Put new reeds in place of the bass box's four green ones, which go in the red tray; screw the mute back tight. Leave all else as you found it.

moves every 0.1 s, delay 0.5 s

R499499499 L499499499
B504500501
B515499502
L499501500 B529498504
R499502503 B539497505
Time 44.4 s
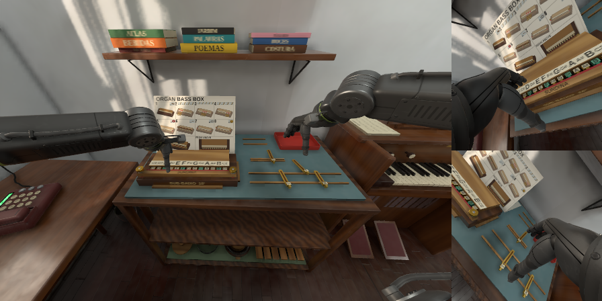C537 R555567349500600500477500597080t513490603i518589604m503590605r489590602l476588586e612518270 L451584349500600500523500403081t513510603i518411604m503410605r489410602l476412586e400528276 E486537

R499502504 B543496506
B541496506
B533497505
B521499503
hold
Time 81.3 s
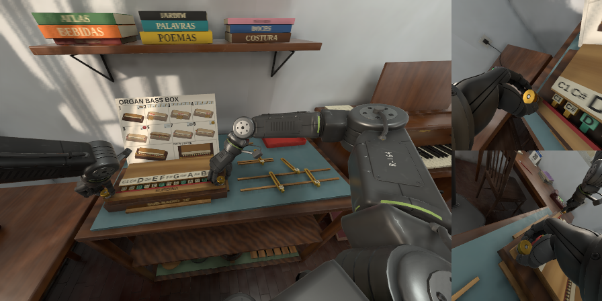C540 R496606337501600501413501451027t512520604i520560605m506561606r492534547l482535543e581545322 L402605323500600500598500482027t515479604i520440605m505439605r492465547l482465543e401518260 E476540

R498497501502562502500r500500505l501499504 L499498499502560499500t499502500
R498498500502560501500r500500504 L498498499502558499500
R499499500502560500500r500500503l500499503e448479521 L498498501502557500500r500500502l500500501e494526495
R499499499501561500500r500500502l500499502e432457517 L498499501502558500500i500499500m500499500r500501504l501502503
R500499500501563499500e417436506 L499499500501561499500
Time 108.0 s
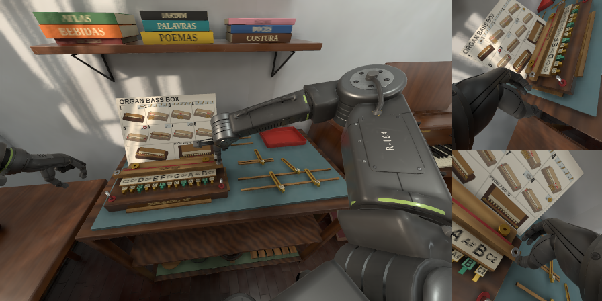C540 R493597359500600500486500599031t512517604i520562605m505562605r491534556l482533550e568528323 L383592326500600500450500413032t512483604i520438605m505439605r492466555l482468550e376546233 E476540

Rt500491502i498511502m499487492
Rt500481501i496520500m499479479
Rt500477498i495522497m500479466
Rt501482497i495516497m500489469
hold
Rm501498494
Rm501500497
hold
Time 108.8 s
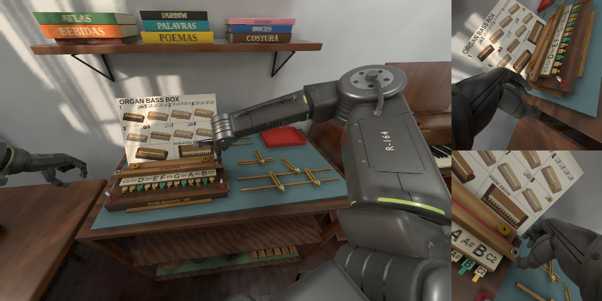C540 R493597359500600500486500599040t512507606i518573607m505548595r491534556l482533550e568528323 L383592326500600500450500413032t512483604i520438605m505439605r492466555l482468550e376546233 E476540

hold
hold
hold
R500500496502495499500t500508501i500492501
R498501493503490498500t500513501i500486501
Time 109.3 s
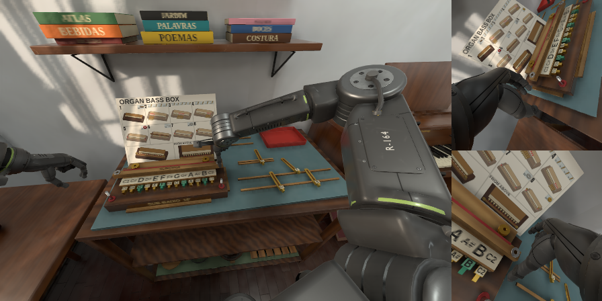C540 R493597359500600500486500599060t513490603i513589604m505536563r491534556l482533550e568528323 L383592326500600500450500413032t512483604i520438605m505439605r492466555l482468550e376546233 E476540

R496502489505483496500t500515501i500484501
R495503486507478495500t500512500i500486500
R494504483508474495500t500513500i500486500e508510501
R493504482508473494500t500513500i500487500e509510501
R493504482508472494500t500511500i500488500e507507500
R493504482508472494500t500509500i500490500e506506500
R494504482508472494500t500509500i500496500e509509500
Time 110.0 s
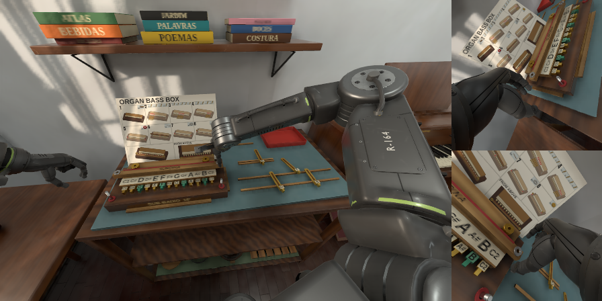C540 R492597356503600504472497596039t513504605i513573605m506537563r491534556l482533550e568528323 L383592326500600500450500413032t512483604i520438605m505439605r492466555l482468550e376546233 E476540

R494504482508472495500t500503500i500497500e509510500
R494504482508472495500t500504500e507509500
R494504483508472494500t500503499i500496499e505503499
R494505483508473494500t500502500i500499500e504504500
R494505482508472494500t500505499i501496499r500500499e505508500
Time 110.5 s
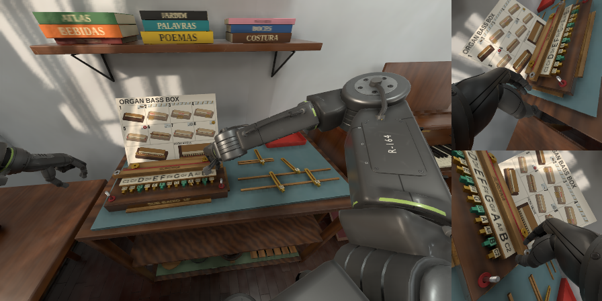C540 R489599349508598520434490575012t513520605i513555605m506537563r491534556l482533550e572531323 L383592326500600500450500413032t512483604i520438605m505439605r492466555l482468550e376546233 E476540

R494504482508472494500t500511497i501490497m500500497r500500498l500500498
R495504483508472494500t499500500i499501500m499500500r501500500l501500500
R495504483508473495500m500500501r500500501e502504500
R495505484508475495500i499507502r500500501l500500501e501505501
R496507488506479496500e499503501
